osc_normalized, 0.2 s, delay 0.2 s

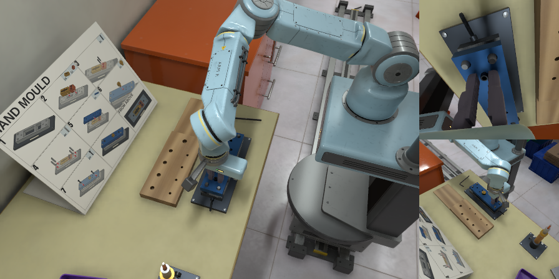R 429 426 805, 0 0 -100, 100 -7 0, 13. Camera 289 852 1520, 21 -58 -79, -95 -33 -1

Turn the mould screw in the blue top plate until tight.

[-0.003, 0.014, 0.003, 0.002, -0.001, 0.590, 0.63]
